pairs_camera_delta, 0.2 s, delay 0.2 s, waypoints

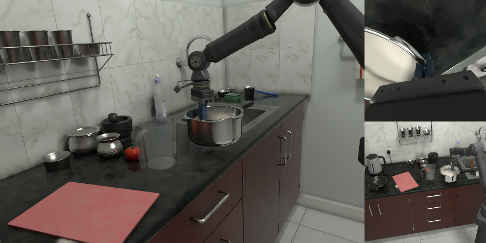R 83 -6 1017, 9 96 25, -34 -21 92, 3. Camera 528, -8 -96 -28

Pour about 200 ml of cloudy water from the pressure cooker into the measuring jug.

position x=-5 y=-34 z=-7 rotation rx=-2.1 ry=+0.5 rz=-1.0 grip=-3
